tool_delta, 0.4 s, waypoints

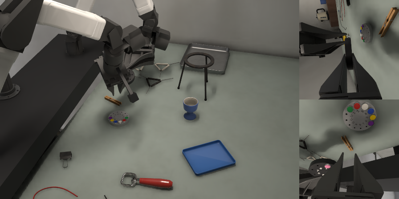R -122 632 895, -16 86 48, -90 7 -42, 21. L -103 615 1002, -14 30 -95, 5 96 29, 12. Camera 728, -2 60 80, 100 3 0

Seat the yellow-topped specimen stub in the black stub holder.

R542528513487512485500 L500501501500500500490
